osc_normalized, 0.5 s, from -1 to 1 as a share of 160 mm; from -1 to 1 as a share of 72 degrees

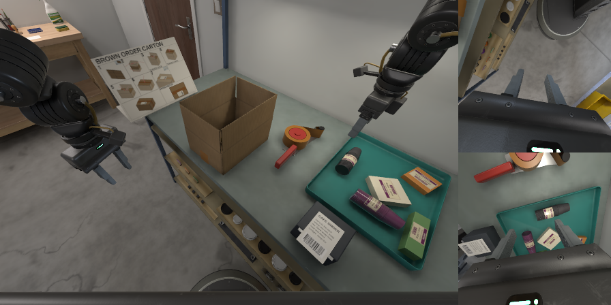R 533 -395 1078, 5 -3 -100, 66 -75 6, 79. L 397 298 1032, -5 -9 -99, -91 42 1, 44. Base. Head 0 49. Camera 128 1 1428, 65 0 -76, 0 -100 0

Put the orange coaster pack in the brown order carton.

[-0.117, -0.677, -0.229, 0.009, 0.016, -0.071, -0.70, 0.000, 0.000, 0.000, 0.000, 0.000, 0.000, 0.20, 0.000, 0.000, 0.000, 0.000, 0.000]
